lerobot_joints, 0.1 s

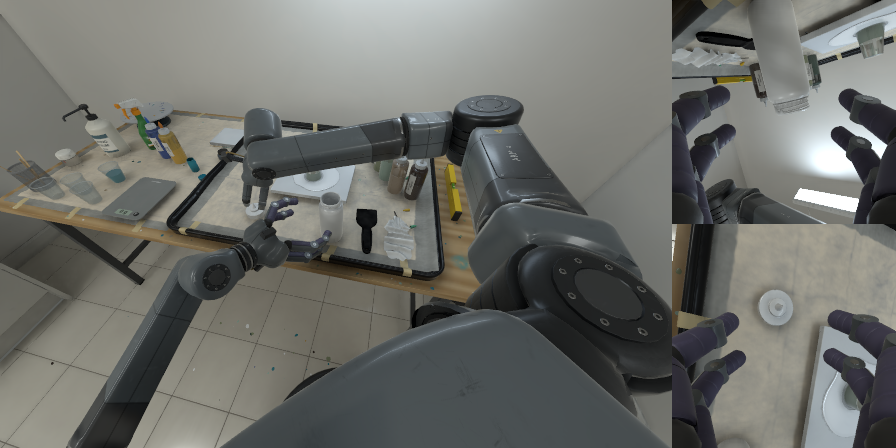R joints 89 52 -99 112 63 -63 98, 725 -136 914, 46 12 -88, 78 -53 34, 88, tips 22 -54 176, 22 53 176, -22 53 176, -22 -53 176. L joints 17 28 -43 115 -114 40 42, 495 -193 932, 30 -90 -31, 94 23 25, 108, tips 22 64 176, 22 -63 176, -22 -63 176, -22 63 176. Torso joints 584. Camera 115 -42 1402, 54 -35 -76, -54 -84 0
{"right_j1.pos": 89.0, "right_j2.pos": 51.7, "right_j3.pos": -98.5, "right_j4.pos": 112.1, "right_j5.pos": 63.1, "right_j6.pos": -62.9, "right_j7.pos": 98.4, "right_grip.pos": 58, "right_thumb_x.pos": 22.1, "right_thumb_y.pos": -53.6, "right_thumb_z.pos": 175.8, "right_index_x.pos": 22.1, "right_index_y.pos": 53.2, "right_index_z.pos": 175.6, "right_middle_x.pos": -22.1, "right_middle_y.pos": 53.2, "right_middle_z.pos": 175.6, "right_ring_x.pos": -22.1, "right_ring_y.pos": -53.2, "right_ring_z.pos": 175.7, "left_j1.pos": 17.0, "left_j2.pos": 28.4, "left_j3.pos": -42.9, "left_j4.pos": 114.7, "left_j5.pos": -114.2, "left_j6.pos": 39.5, "left_j7.pos": 41.8, "left_grip.pos": 71, "left_thumb_x.pos": 22.1, "left_thumb_y.pos": 63.6, "left_thumb_z.pos": 175.8, "left_index_x.pos": 22.1, "left_index_y.pos": -63.3, "left_index_z.pos": 175.8, "left_middle_x.pos": -22.1, "left_middle_y.pos": -63.4, "left_middle_z.pos": 175.8, "left_ring_x.pos": -22.1, "left_ring_y.pos": 63.3, "left_ring_z.pos": 175.8, "t1.pos": 584.3}

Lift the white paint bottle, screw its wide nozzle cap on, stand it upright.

{"right_j1.pos": 89.7, "right_j2.pos": 46.6, "right_j3.pos": -100.5, "right_j4.pos": 106.6, "right_j5.pos": 66.3, "right_j6.pos": -64.1, "right_j7.pos": 97.0, "right_grip.pos": 58, "right_thumb_x.pos": 22.1, "right_thumb_y.pos": -54.1, "right_thumb_z.pos": 175.8, "right_index_x.pos": 22.1, "right_index_y.pos": 53.6, "right_index_z.pos": 175.7, "right_middle_x.pos": -22.1, "right_middle_y.pos": 53.6, "right_middle_z.pos": 175.7, "right_ring_x.pos": -22.1, "right_ring_y.pos": -53.5, "right_ring_z.pos": 175.7, "left_j1.pos": 15.0, "left_j2.pos": 25.4, "left_j3.pos": -42.3, "left_j4.pos": 113.4, "left_j5.pos": -118.5, "left_j6.pos": 40.6, "left_j7.pos": 51.2, "left_grip.pos": 71, "left_thumb_x.pos": 22.1, "left_thumb_y.pos": 64.3, "left_thumb_z.pos": 176.6, "left_index_x.pos": 22.1, "left_index_y.pos": -63.7, "left_index_z.pos": 175.8, "left_middle_x.pos": -22.1, "left_middle_y.pos": -63.7, "left_middle_z.pos": 175.8, "left_ring_x.pos": -22.1, "left_ring_y.pos": 63.6, "left_ring_z.pos": 175.8, "t1.pos": 580.0}
